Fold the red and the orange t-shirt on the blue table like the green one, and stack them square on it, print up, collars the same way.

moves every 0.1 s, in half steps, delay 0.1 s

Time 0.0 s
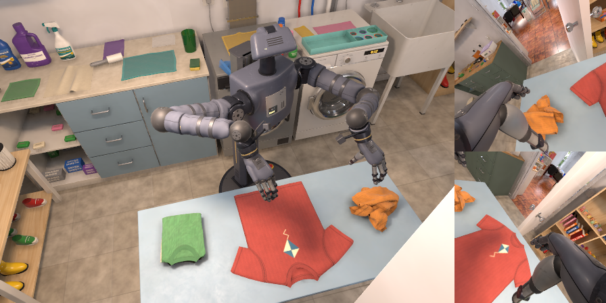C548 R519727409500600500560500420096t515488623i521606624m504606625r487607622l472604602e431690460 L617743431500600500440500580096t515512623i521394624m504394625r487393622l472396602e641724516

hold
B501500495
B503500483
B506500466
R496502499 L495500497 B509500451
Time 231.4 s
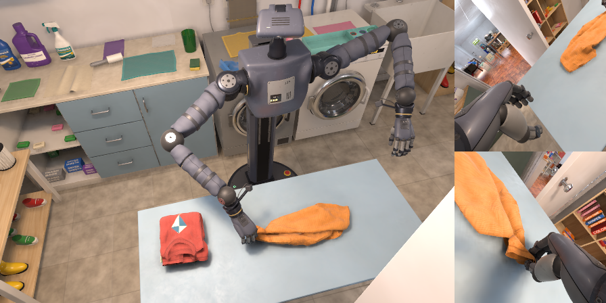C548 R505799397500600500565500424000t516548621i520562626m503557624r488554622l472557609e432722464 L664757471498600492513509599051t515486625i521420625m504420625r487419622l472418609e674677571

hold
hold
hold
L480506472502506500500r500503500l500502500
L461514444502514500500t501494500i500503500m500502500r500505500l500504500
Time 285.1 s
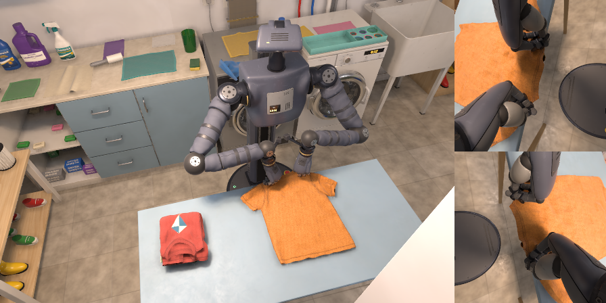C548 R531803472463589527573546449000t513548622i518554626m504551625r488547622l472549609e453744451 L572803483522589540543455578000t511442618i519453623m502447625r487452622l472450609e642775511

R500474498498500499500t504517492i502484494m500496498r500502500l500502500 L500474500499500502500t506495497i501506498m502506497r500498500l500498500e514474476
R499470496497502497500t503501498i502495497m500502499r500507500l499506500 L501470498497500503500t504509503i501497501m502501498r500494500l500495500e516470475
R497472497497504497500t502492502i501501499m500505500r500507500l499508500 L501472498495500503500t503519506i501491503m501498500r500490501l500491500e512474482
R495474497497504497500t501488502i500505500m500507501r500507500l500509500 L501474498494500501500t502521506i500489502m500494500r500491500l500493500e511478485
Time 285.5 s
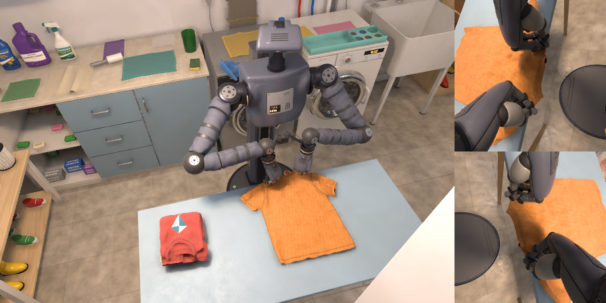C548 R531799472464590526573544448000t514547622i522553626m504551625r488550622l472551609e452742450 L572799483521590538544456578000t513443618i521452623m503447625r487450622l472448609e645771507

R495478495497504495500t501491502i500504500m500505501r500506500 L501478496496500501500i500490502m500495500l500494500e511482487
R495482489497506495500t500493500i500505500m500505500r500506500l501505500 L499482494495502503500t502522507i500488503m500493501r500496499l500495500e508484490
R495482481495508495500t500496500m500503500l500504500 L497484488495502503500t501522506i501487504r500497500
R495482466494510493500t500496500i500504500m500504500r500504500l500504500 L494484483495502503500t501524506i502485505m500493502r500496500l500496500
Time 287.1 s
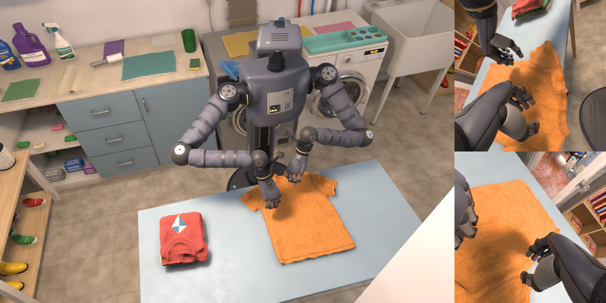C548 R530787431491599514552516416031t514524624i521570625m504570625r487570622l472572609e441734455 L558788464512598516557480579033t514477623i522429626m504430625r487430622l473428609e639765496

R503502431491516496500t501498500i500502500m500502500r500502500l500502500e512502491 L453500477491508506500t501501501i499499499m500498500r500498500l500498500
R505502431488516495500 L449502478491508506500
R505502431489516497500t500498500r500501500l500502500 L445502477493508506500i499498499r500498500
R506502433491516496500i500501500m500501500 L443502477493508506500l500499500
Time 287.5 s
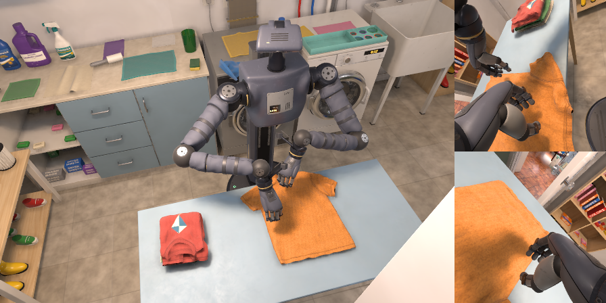C548 R531788416496600508542509410035t515522624i521572625m504572625r487573622l472574609e443735453 L548788459508599510562487577036t514479624i521429625m504428625r487428622l473426609e633766492

R507504432491514496500r500501500 L440502476493506506500t501501500i500499500m500499500
R506504434493512498500 L441502478493506506500
R507504438493510498500 L445502479495506505500t500501500
R507504445496510499500 L448504482495506505500
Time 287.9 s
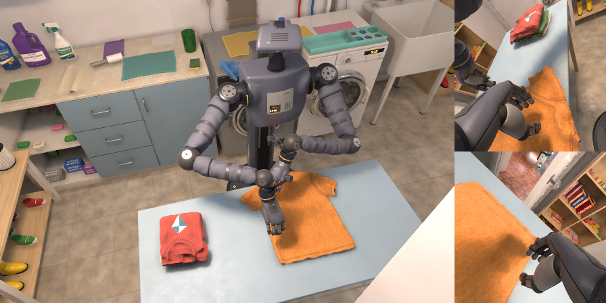C548 R533789401499600503533503406037t515521624i521573625m504573625r487573622l472575609e448737450 L535789454505600505567493574037t515479625i521427625m504427625r487427622l473425609e623766487

R508506449496508499500e527498485 L451506486495506503500
R508508450498506499500 L451506488497506503500
R507512453498506500500 L453508487497504503500
R507516455498506500500 L453514487497504503500
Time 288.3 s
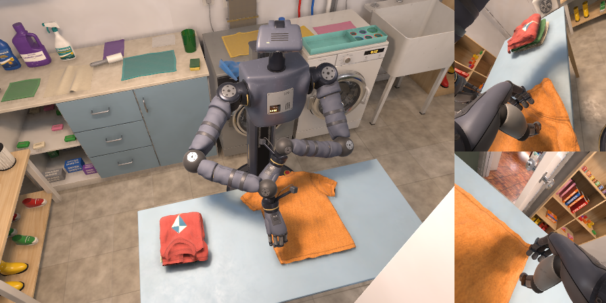C548 R535790388500600501526501404037t515521624i521573625m504573625r487574622l472575609e456737447 L523790450502600502571497571038t515480625i521427625m504427625r487426622l473425609e612766484

R508520457500504500500 L453518487499504502500
R509524461500504500500 L458520488499504502500e476488487
R508526465 L463522491499504502500e485478481
R506526474498502500500 L469522493499502502500e491474480
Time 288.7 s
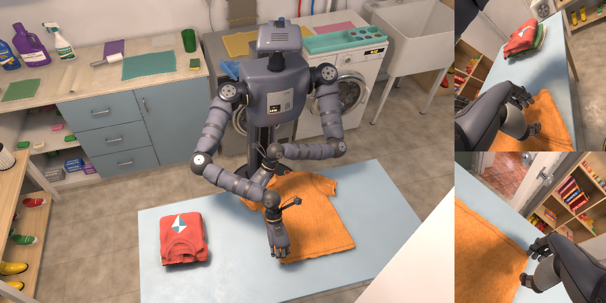C548 R536795379500600501523501403037t515521624i521573625m504573625r487574622l472575609e462739445 L513794447501600501573499569038t515480625i521427625m504427625r487426622l473425609e606764481

R502522483 L476520494499502502500e491476482
R502518493 L483518496e495482487
R500516498 L487518497e494488491
R500514500 L489518499e494490493
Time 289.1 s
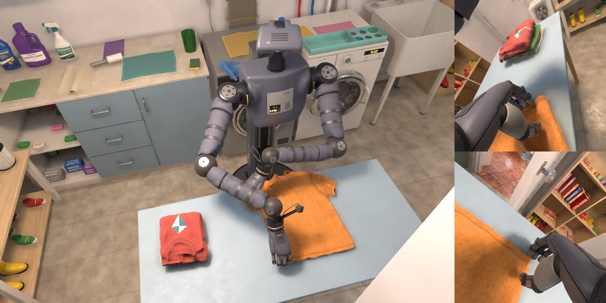C548 R537799375500600500523500403037t515521624i521573625m504573625r487574622l472575609e465741444 L509798446500600500574500568038t515480625i521427625m504427625r487426622l473425609e605761479

R500514500 L491518498e497492495
R502512500 L496516499e498498499
R502510500 L498514499
R500510500 L498512500
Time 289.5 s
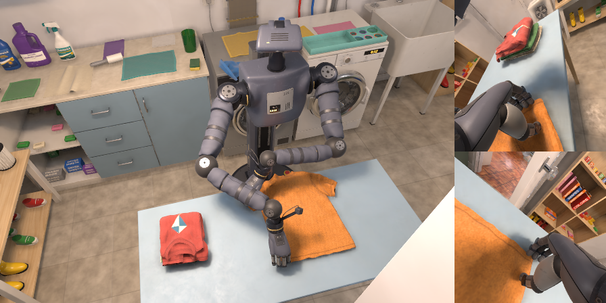C548 R537803375500600500522500403037t515521624i521573625m504573625r487574622l472575609e465742445 L507802445500600500574500568038t515480625i521427625m504427625r487426622l473425609e604759478

R500510500 L500510500
R500506500 L500508500
R499506502 L500506500
Ri500501500
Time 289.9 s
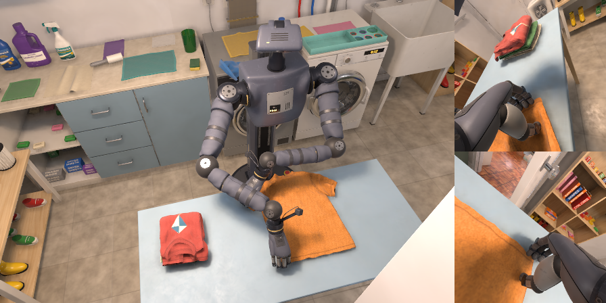C548 R537804375500600500523500403037t515521624i521573625m504573625r487574622l472575609e466743445 L507804445500600500574500568038t515480625i521427625m504427625r487426622l473425609e604760478

R500506500
Rm501501500
Rt501499501
Rr500497500l500498500 L502504500t500498499i500499500r500503500l500502500
R499506502t501505500i500498500m500499500r500494500l500495500 L502504501t501494499i500501500m500501500r500505500l500505500
R497506505t501513497i500494499m500496499l500495500 L503504503t501489498i500504499m500503499
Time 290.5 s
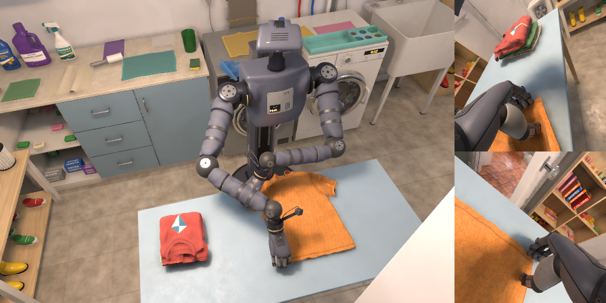C548 R537804375500600500523500403037t515521624i521573625m505573625r487573622l472575609e466743445 L507804445500600500574500568038t515480624i521427625m504427625r487427622l473425609e604760478

R497506505t502521495i500489498m500493499l500496500 L505504503t502482496i499509499m500505499
R499506504t503525492i500486497m500492498r500498500l501497500 L505504503t502475492i499513497m500507498r500502500l500502500
R499504504t502519493i499488497m500493498r500497500l501497500 L505502503t502478492i499513497m501507498r500503500l500502500
R500502506t501510496m500494499r500495500l500495500 L505502503t501486495i500510498m501507499r500504500l500504500
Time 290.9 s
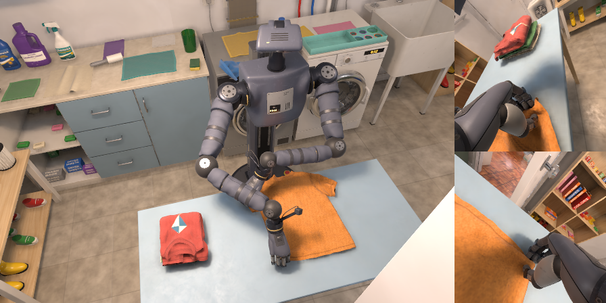C548 R537804376500600500522500403009t517541620i521563623m505566624r487568622l472569609e465743445 L507804446500600500574500568012t517461620i520435624m504432624r487432622l472430609e604761479

Rt500503499i500495499r500495500 L503500503t501494499m500505500r500504500l500504500
R499502504t500504499i500494499m500497500r500496500l500496500 L503500503t501493498i500508498m500504500r500504500l500505500
R497502505m500497500r500497500l500497500 L505502503m500504500r500504500l500505500
R497502505t500507498i500492498m500496500r500497500l500497500 L505502503t500494498i500508498r500504500
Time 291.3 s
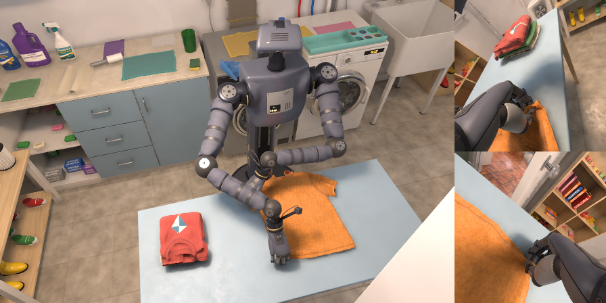C548 R537804377500600500523500403000t517545618i521560623m505561623r487562622l472564609e464743445 L508804446500600500574500568001t517454619i521439624m504438623r487436622l472435609e605761479

R499502504t501508498i500491498l500497500 L503502503
R499502504t501511496i500490497m500496499r500498500 L503502503t501490496i500511497m500504499r500502500l500502500
R499502504t501513494i499488496m500495498r500497500l500497500 L503502503t501488494i500512496m500505498r500502500
R499504504t501514494i499487496m500494499 L503502503t501486494i499513496l500502500
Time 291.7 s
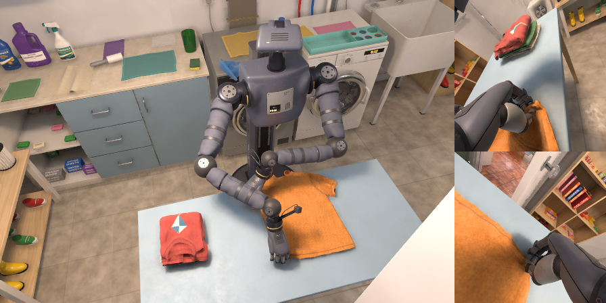C548 R536804378500600500523500403000t517546620i521560624m504559623r487559622l472561609e463743446 L509804447500600500574500568000t517454619i521439624m504440624r487440622l472439609e606761479

R497504505t501515493i499486495 L505502503t501485493i499514495m500505498r500502500
R497504505t501516493i500485495r500499500l500499500 L505502505
R497504505t501517492i500484495m500494498r500498500l500498500 Lt501485493i500515495m500506499r500502500l500501500
R497504505i499484494m500493497 L503502503
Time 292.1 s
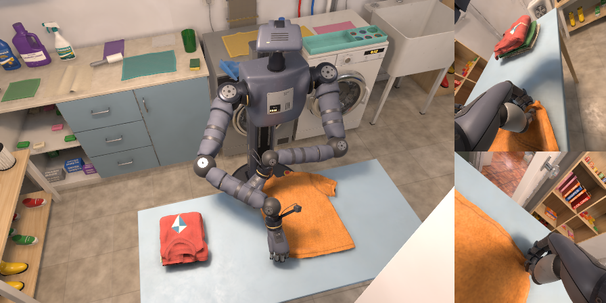C548 R536804379500600500523500403000t517546620i521560625m504558624r487556622l472558609e463743446 L509804448500600500574500568000t517453620i521439625m504441624r487442622l472440609e607761479

R499504504t501518491i498483494r500498500l500498500 Lt501484492i499516495m500506498l500501500
Rm501493497r500498500l500498500 Lt501483492i499517494m501507497r500502500l500502500
hold
Rt502519491i500482493 L502504500i499517494
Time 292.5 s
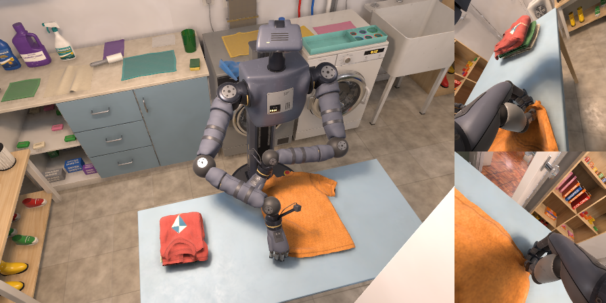C548 R536804379500600500523500403000t517546621i520560625m504556624r487554622l472556609e462743446 L510804448500600500574500568000t518454620i522439625m504442624r487444622l472442609e607761480

Rm500493497r500499500 Lt501482491
Rl501499500 Lm500507497
Rm500492497r500499500 Ll500501500
Rt501519490
Lr500501500
Ri498482493l500499500 L502502500
R502500501501500504500t502520490i498482493r500499500 L502496500
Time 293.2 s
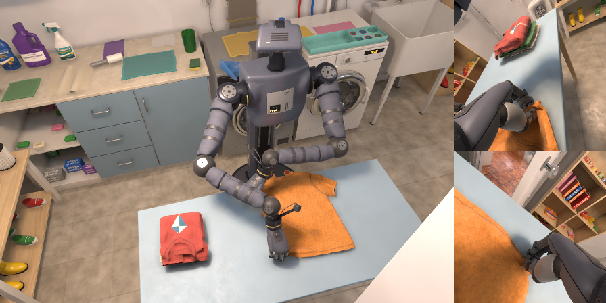C548 R536804379500600500522500403000t517546621i522559625m504556625r487552622l473554609e462743446 L510804448499600500574501568000t518454620i522439625m504442624r487445622l472444609e607761480

R504492501500500506500 L504488499i498518493
R504488501498500509500 L506480500t501481491m500507497
R504486501498500509500i499481493 L507478502
R506486500498500509500m500492497 L509480504
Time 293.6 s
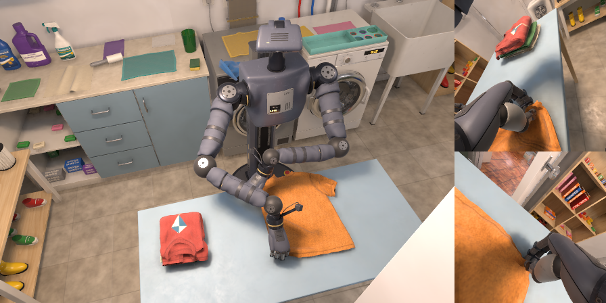C548 R536803379496600499522500403000t516547621i521559626m504556625r487551622l473553609e464743445 L511802448500600500574500568000t517454621i520439625m504442624r487446622l472444609e608761479

R508486500499500511500 L511482503i500519493r500501500l500501500
R508488500497500513500r500499500l500499500 L513482503m501508497
R508488500497500513500t502521489 L517482502500498500500
R511490501497500513500i497482492m501492496 L521482503t501481490
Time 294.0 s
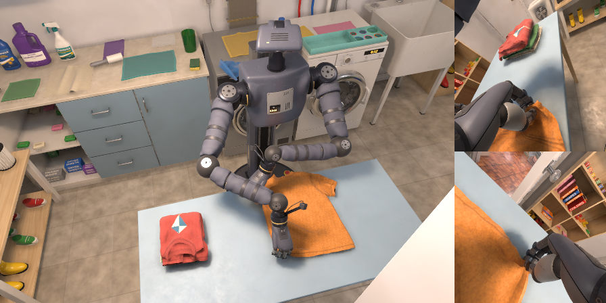C548 R537800379488599497522500403000t516546621i522557626m504555625r487551622l473553609e467741444 L513798449500600500574500568000t517453621i521439626m504442625r487446622l472445609e610759479

R513490501497500513500e524488490 L524480506500498500500t501480490
R513490501496500516500e528486489 L531482507500498500500
R515490502496500516500 L533484508500496500500
R515494502496500516500 L533484508e531488500
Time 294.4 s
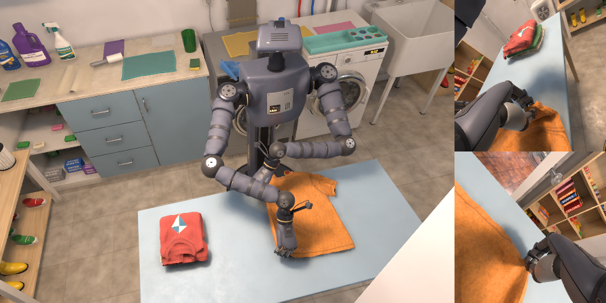C548 R539798379478597495522500403000t515547621i519558626m504555625r487550622l473552609e472739442 L518794450500600500572500569000t518453621i521439626m505442625r487447622l472445609e615758479

R515494502498500515500 L533486506500498500500
R513496503498500515500 L533490506502496500500
R513498503496500516500 L533494506502496500500
R515500502496500516500 L531498507500496498500i499520493
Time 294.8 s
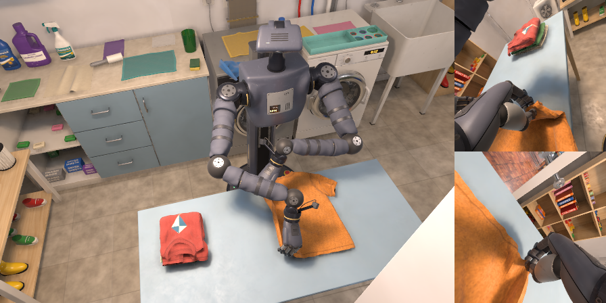C548 R542796380467594493522500403000t515547621i519558626m504555625r487550622l473552609e479738440 L525791451500600500570500571000t518453621i521439626m505442625r487447622l472445609e622756480

R515500502498500515500 L531502507500496498500
R515500502498500515500 L531504507500496500500m500509496r500501500l500501500
R515500502496500516500 L531504507500496500500t501479489
R515502502495500514500 L530506505500494500500
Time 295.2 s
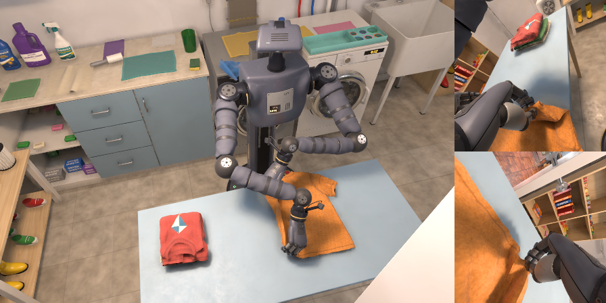C548 R545796380457590491522500403000t515547621i519558626m504555625r487550622l473552609e486738439 L532791453500600500568500573000t518454621i523439626m505443625r487447622l472445609e628757482

R515502502497500513500 L528506505500494500500
R515502502497500513500 L528506505500496500500
R515500502497500511500 L526506506500496500500
R513502503499500511500 L524508504500496500500
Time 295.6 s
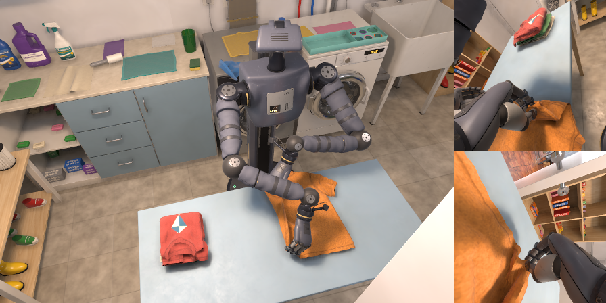C548 R548796381447584488522500402000t515547621i519558626m504555625r487550622l473552609e495738440 L539792454500600500565500576000t518454621i523439626m504443625r487447622l472446609e635758487

R511502501498500509500 L522508505502496500500
R513504501498500507500 L520510505502496500500
R511506501498500507500 L522510505500496500500r500501499
R511506503498500509500 L519512503500496500500
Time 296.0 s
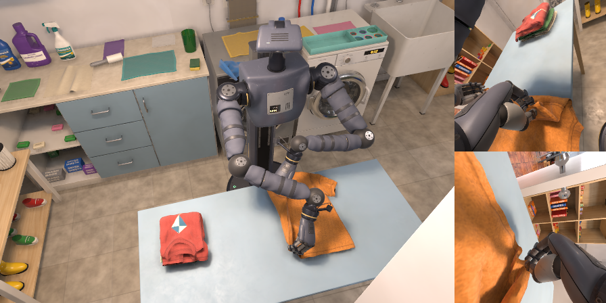C548 R550797381442580487522500402000t515547621i519558626m504555625r487550622l473552609e501738440 L544794455500600500563500578000t518454621i523439626m504443625r487447622l472446609e639759490

R511506501498500507500 L517514504
R513506501499500504500 L517516504500498500500
R508506500499500504500 L516514504500496500500
R506504500 L509510502
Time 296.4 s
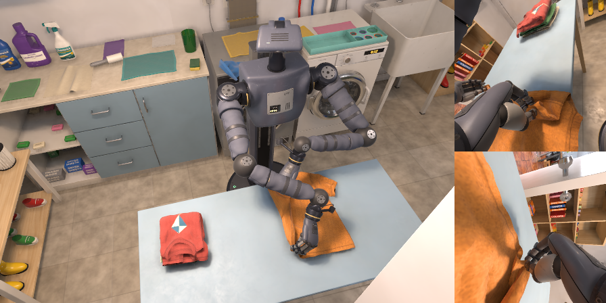C548 R553798381438577486522500402000t515547621i519558626m504555625r487550622l473552609e505739441 L548797456500600500561500579000t518454621i523439626m504443625r487448621l472446609e642760493

L502504501
hold
hold
R502498500502500491500e491492496
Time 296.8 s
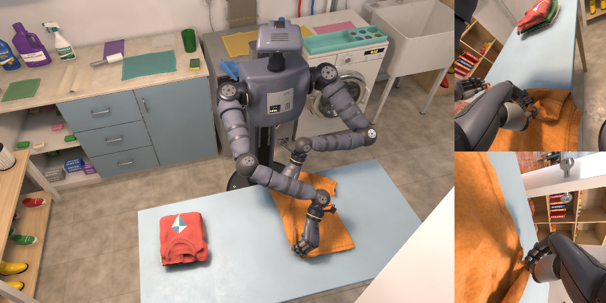C548 R553798381437577486522500402000t515547621i519558626m504555625r487550622l473552609e506739442 L549798456500600500560500580000t518454621i523439626m504443625r487447621l472446609e642760494

R506498499504500483500 L502500500
R506496499505500478500 L504502501
R506498500505500478500
R506498499505500480500 L502500501
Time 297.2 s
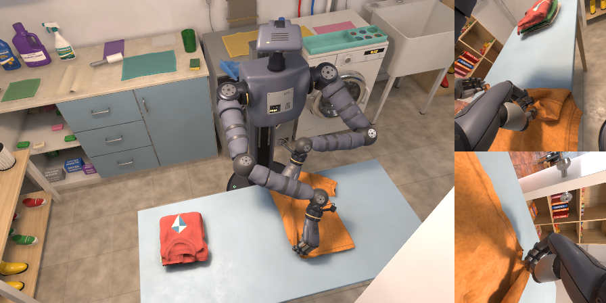C548 R555798381446583488522500402000t515547621i519558626m504555625r487550622l473552609e502738441 L549798456500600500560500580000t518454621i523439626m504443625r487447621l472446609e642760494

R508500498505500480500 L502500501
R506498499503500481500 L504500501
R506498499503500481500
R506498499505500480500 L502500500
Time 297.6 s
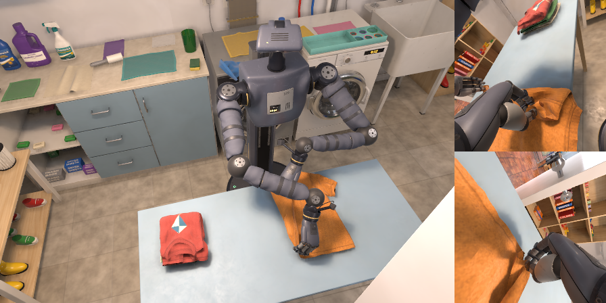C548 R557798381460591491522500402000t515547621i519558626m504555625r487550622l473552609e496739440 L550798456500600500560500580000t518454621i523439626m504443625r487447621l472446609e643760494

R506500499505500480500 L502502501
R506500499503500481500 L504502501
R506502499503500481500
R506502499504500483500 L502500501
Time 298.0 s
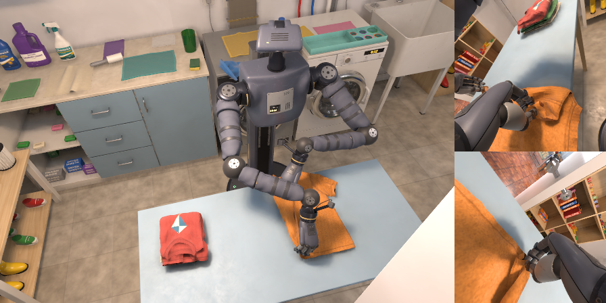C548 R559799381474596494522500402000t515547621i519558626m504555625r487550622l473552609e491741440 L550799456500600500560500580000t518454621i523439626m504443625r487447621l472446609e644760495

R504504499504500483500 L504500501
R506504500503500481500
R506504499504500483500e482502501 L502502501
R506504499504500483500 L502502501
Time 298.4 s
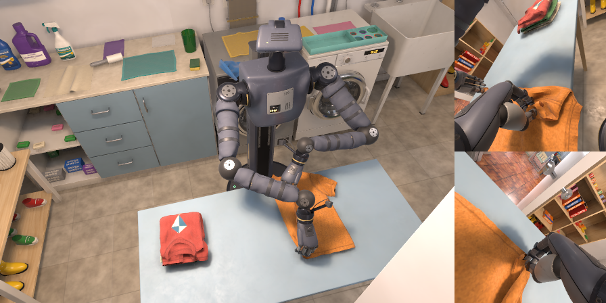C548 R560799381486599497522500402000t515547621i519558626m504555625r487550622l473552609e488742441 L551799456500600500560500580000t518454621i523439626m504443625r487447621l472446609e644760495

R506502499504500483500 Le504494499
L502500500
hold
hold
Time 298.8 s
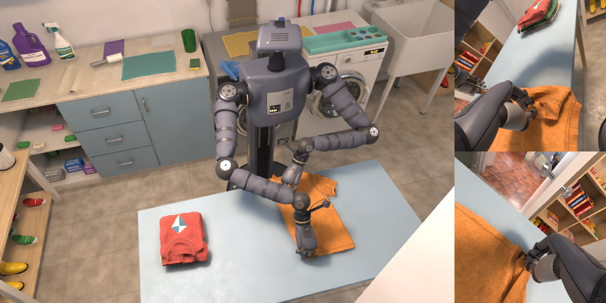C548 R561800380496600499522500402000t515547621i519558626m504555625r487550622l473552609e485743441 L551799456500600500560500580000t518454621i523439626m504443625r487447621l472446609e645759495

hold
hold
R496502499501500498500 L496500499
R493504498 L492502500
R491506498501500498500 L491504498
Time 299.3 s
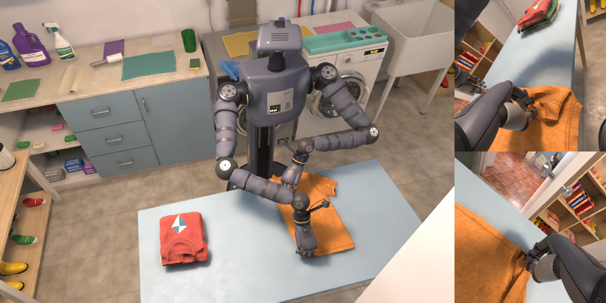C548 R561800380497600500522500402000t515547621i519558626m504555625r487550622l473552609e485743441 L551799456500600500560500580000t518454621i523439626m504443625r487447621l472446609e644759495

R493506498499500496500 L491504498
R493504498 L494502500
R495504497500500498500 L496502499
R497502497501500498500
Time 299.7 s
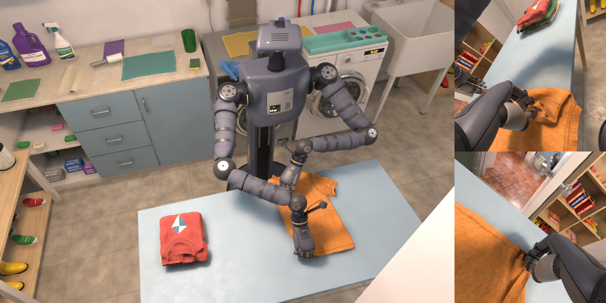C548 R560801380499600499522500402000t515547621i519558626m504555625r487550622l473552609e483744442 L550800456500600500560500580000t518454621i523439626m504443625r487447621l472446609e643760494

Rt503520490 L498500500t500482491i497518493
R500500498t502514494i501485494m500494497r500501500l500501500 Lt499487495i497515495m500506498
R499500496t501499500i502494498m500500499r500506500l500505500 L500500502t499490496i498513495m500505498
R501500496t500489503i502500499m500504500r500507500l500507500 L503500503t499494498i499511496m500503498r501499500l500499500
